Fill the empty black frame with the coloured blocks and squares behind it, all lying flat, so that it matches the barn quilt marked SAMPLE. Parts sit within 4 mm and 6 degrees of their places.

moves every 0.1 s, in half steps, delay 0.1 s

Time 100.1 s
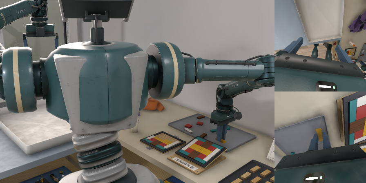C518 R587646544500600500420500440016e602555478 L399563567500600500596500530110e368530501

R420488563500496500500e500514574
R411492557500496500500e494514577
R407496545500496500500e489510576
R404498536500496500500e486508574
R402500523500496500500
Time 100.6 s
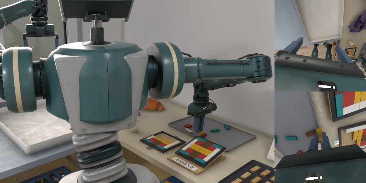C518 R564644557500600500422500437016e601558498 L399563567500600500596500530110e368529501

R399502514500496500500
R395504502502496501500
R396506493502496501500
R404508484500496500500
R415512481500496500500
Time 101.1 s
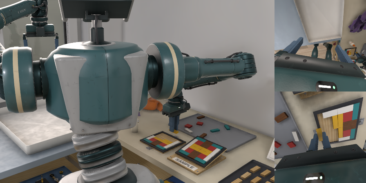C518 R536645557500600500425500434016e594560517 L399563567500600500596500530110e368529501

R437514484
R458514485499498502500e477502535
R479508492e488498519
hold
hold
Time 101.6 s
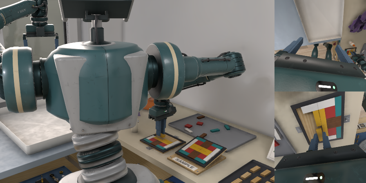C518 R526648554500600500426500433016e589561525 L399563567500600500596500530110e368530501

hold
R500510500
R501520498
R502518494
R500508493
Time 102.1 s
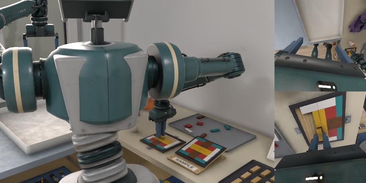C518 R527651553500600499426499433016e589562525 L399563567500600500596500530110e368530501

R500502493
R500502496501500498505
hold
hold
hold
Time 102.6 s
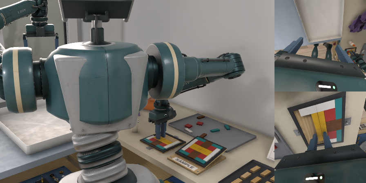C518 R527651552500600500426500433021e589562525 L399563567500600500596500530110e368530501

R500498500
R500490500
R502482504500498500519
R515476514499496502500
R532476525499494502500
R550482541500490500500
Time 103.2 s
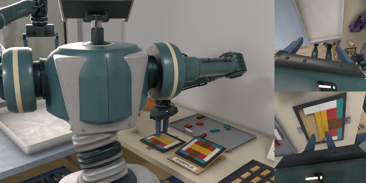C518 R530646555500600500427499431040e591561522 L399563567500600500596500530110e368530501

R562488551500488500500
R570494557500486500500
R574496562500484500500
R576498563500484500500
R578500564500484500500
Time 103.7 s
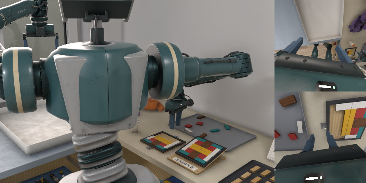C518 R548645571499600499437499422040e594560517 L399563567500600500596500530110e368530501

R578502564501484498500
R578502564501484498500
R575502565503484499500
R574504562502484501500e485498531
R570510557500484500500
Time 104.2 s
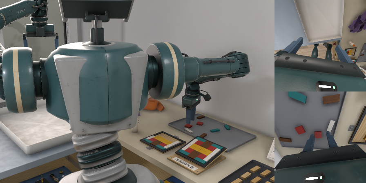C518 R569645588499600499449499414040e591560522 L399563567500600500596500530110e368530501

R560510550501486498500
R544514535501490498500
R527512524501494498500
R514508511
hold
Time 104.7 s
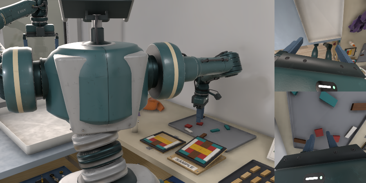C518 R579648596500600499456500410040e587562528 L399563567500600500596500530110e368530501

hold
R500502500
hold
R500502500
R500510500
R500518500
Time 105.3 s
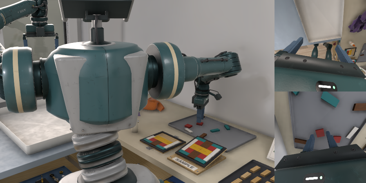C518 R579649596500600500456500410040e587562528 L399563567500600500596500530110e368530501

R500518500500502500500
R500512500
hold
hold
R500500500500500500485
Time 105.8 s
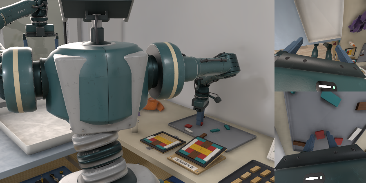C518 R579652596500600500455500411040e586563529 L399563567500600500596500530110e368530501

hold
hold
hold
R500498500
R500488500
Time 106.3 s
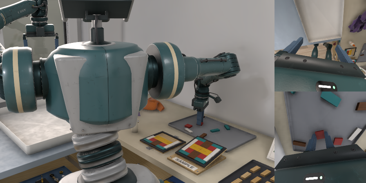C518 R579652596500600500455500411028e586563529 L399563567500600500596500530110e368530501

R498478496
R485474483500504500500
R469474466500508500500
R456480446500512500500
R446484432500514500500
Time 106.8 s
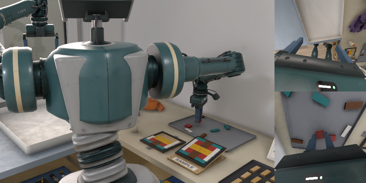C518 R573646590501600500451500413028e591560522 L399563567500600500596500530110e368530501

R436490421499516502500
R431492418499518502500
R431496415499520502500
R432500416500520500500
R432504416500518500500
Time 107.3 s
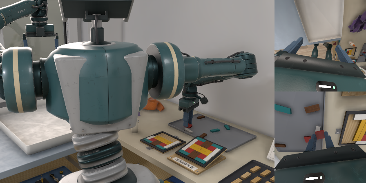C518 R556644568500600501437501422028e597559511 L399563567500600500596500530110e368530502

R431506418499518502500
R439510425499518502500
R447514435497516501500
R462514452498510499500
R474512469500506500500
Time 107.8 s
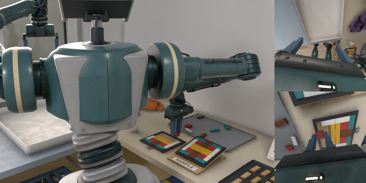C518 R541647550500600500427500432028e597560510 L399563567500600500596500530110e368530502

R488508485
R496504495
hold
hold
R500510500
R500520500500502500500
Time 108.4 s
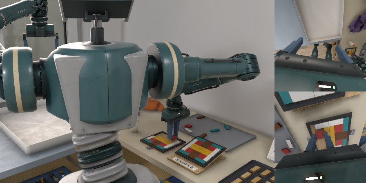C518 R539648548500600500426500433028e597560510 L399563567500600500596500530110e368530501

R500518496
R500508493
R500502493
R500502496500500500506
hold
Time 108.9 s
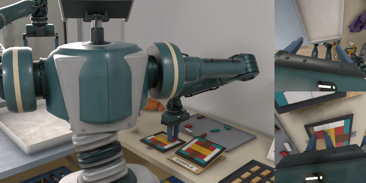C518 R539651546500600500425500433028e597560511 L399563567500600500596500530110e368530501

hold
hold
R498498499
R498490499
R503482502500500500522
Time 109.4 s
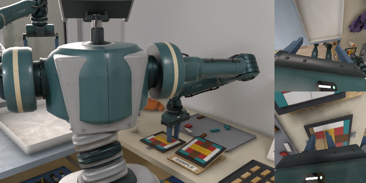C518 R539650546500600500425500434034e597560511 L399563567500600500596500530110e368530501

R519478512500502500500
R538476522500506500500
R562480533500510500500
R578486541500512500500
R587492546500512500500
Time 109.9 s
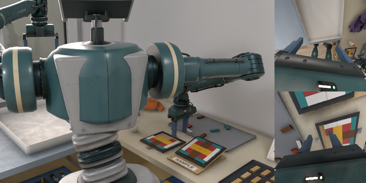C518 R552645553500600500421500438056e599558503 L399563567500600500596500530110e368530501

R591496551500514500500e506504480 Le500498500
R594500550500514500500
R594502550500514500500
R595504549500514500500
R592506549501514498500
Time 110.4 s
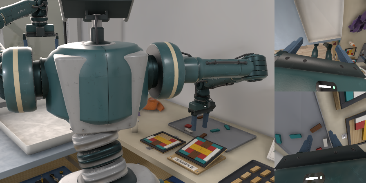C518 R576645566499600500414499449056e600558501 L399563567500600500596500530110e368529501

R584510547501512498500
R574512540501512498500
R553512529500508500500
R533512519500506500500
R518508509
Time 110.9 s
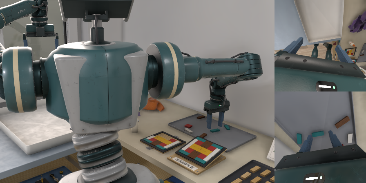C518 R593648576499600499410499457056e598559508 L399563567500600500596500530110e368529501

hold
hold
R500500500
R500502500
R498510499
R498518499
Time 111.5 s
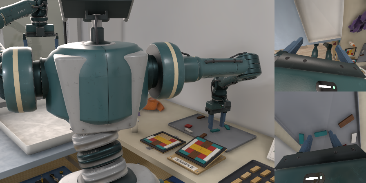C518 R594649576500600500410500457056e598559509 L399563567500600500596500530110e368529501

R498518499
R499514502
hold
R500502500
hold
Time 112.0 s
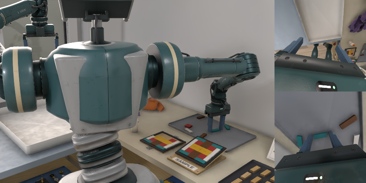C518 R594652576500600500410499457056e597560510 L399563567500600500596500530110e368529501

R500500500501500498486
R500500500
R500500500500500500500
hold
R500494500
R500482500
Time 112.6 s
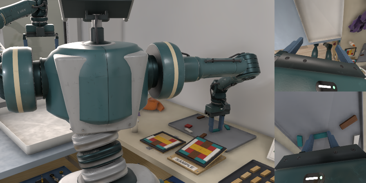C518 R594652576500600500409500457044e597559510 L399563567500600500596500530110e368529501

R497474498500496500500
R489474495500488500500
R482476491500480500500
R475482487500474500500
R469486485500468500500
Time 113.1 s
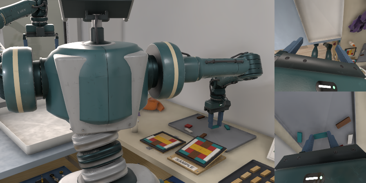C518 R591646574500600500414500448044e599558505 L399563567500600500596500530110e368529501

R469492482500464500500
R467496481500462500500
R466498483499462502500
R466498483499462502500
R466498483500464500500
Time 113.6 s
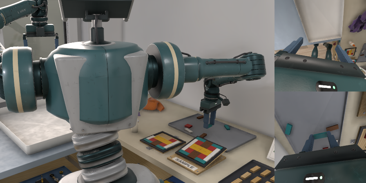C518 R582644570500600500436500423044e600558502 L399563567500600500596500530110e368529501

R466498483500464500500
R469500482500464500500
R469500482499462502500e500504496
R466500483499462502500e500504496
R466500483500464500500e499504497
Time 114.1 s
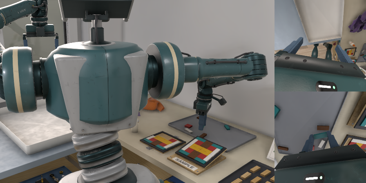C518 R573644565499600500467500406044e600558501 L399563567500600500596500530110e368530501

R467500481500464500500e500500500
R467500481500462500500e500500500
R466500483500462500500e499500502
R466500483500464500500e497500501
R466500483500464500500e497500501
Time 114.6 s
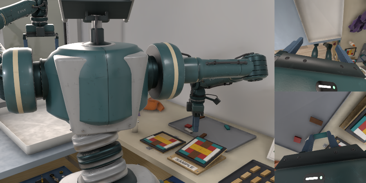C518 R565644560500600500500500400044e600558500 L399563567500600500596500530110e368530501

R466500483500462500500e500500504
R468502484500462500500e498500506
R468502484499464502500e498500506
R467502481499464502500e497502505
R467502481500464500500
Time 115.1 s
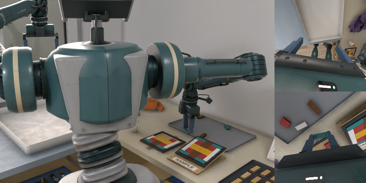C518 R556644556500600500534500406044e600558502 L399563567500600500596500530110e368529501

R466504483500462500500
R469508485500464500500
R474512486500470500500
R480514487500476500500
R484514492500482500500
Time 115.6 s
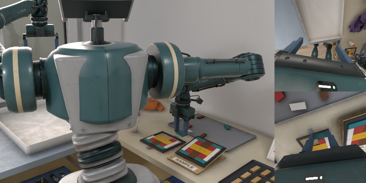C518 R548646551500600500562500421044e599559505 L399563567500600500596500530110e368529501

R490510496500490500500
hold
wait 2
R500500500
R500502500
R498510499
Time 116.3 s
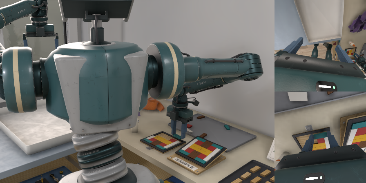C518 R546648550500600500567500425044e598559507 L399563567500600500596500530110e368529501

R499518497
R498514496
R496506495
R496504495
R499504497
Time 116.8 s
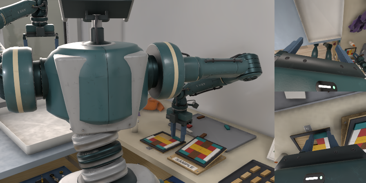C518 R545651549500600500567500425044e598560508 L399563567500600500596500530110e368529501

hold
R501502498500500500506
hold
hold
R502500501
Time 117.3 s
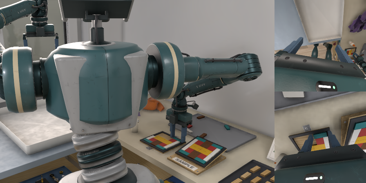C518 R545651549500600500567500425050e598560508 L399563567500600500596500530110e368529501

R502498501
R500490500
R502482504500500500477
R518478523500496500500
R539478546500492500500
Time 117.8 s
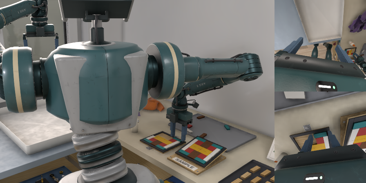C518 R546649550500600500567500426042e598559506 L399563567500600500596500530110e368529501

R565484558500488500500
R586492555500484500500
R597500538500484500500
R595508515500486500500
R578512500500488500500
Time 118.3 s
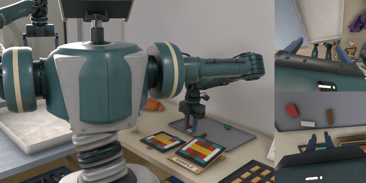C518 R566646562500600500575500434027e600558502 L399563567500600500596500530110e368529501

R554512494500492500500e505504477 Le500500500
R528508494501496498500
R508504498
R501502498
hold
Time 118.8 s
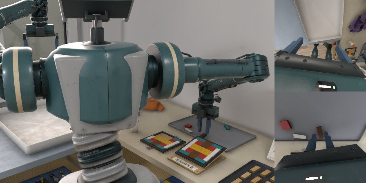C518 R576648562500600500579500438027e601558499 L399563567500600500596500530110e368529501

hold
R501510503
R502518504
R502518501
R500512500
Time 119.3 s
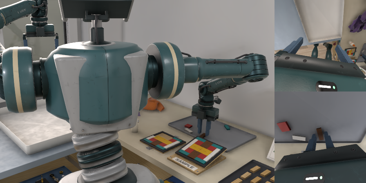C518 R576651562500600500579500438027e600558500 L399563567500600500596500530110e368529501

hold
hold
R500500500500500500485
hold
hold
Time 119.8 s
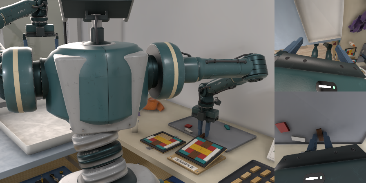C518 R576652562500600500579500438016e600558501 L399563567500600500596500530110e368529501

hold
R500498500
R500490500
R496478500
R477474495500502500500
R456474491500506500500
